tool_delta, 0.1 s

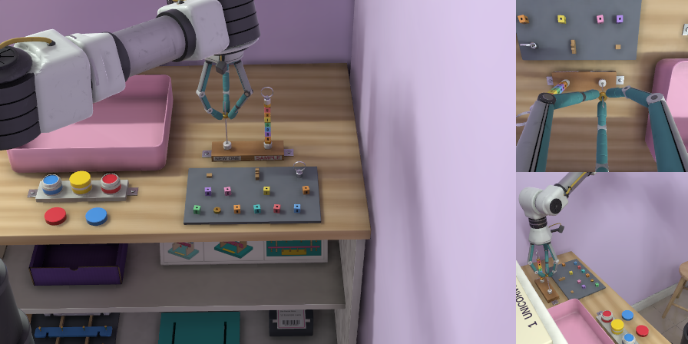R -91 1114 1469, -1 100 0, -86 0 50, 13, tips 0 -12 199, 13 7 199, -11 6 200. Base. Camera 1231, -1 66 75, 100 2 0

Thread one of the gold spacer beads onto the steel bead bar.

R500500557500500500497t500502499i498499499m502499499 B500500500
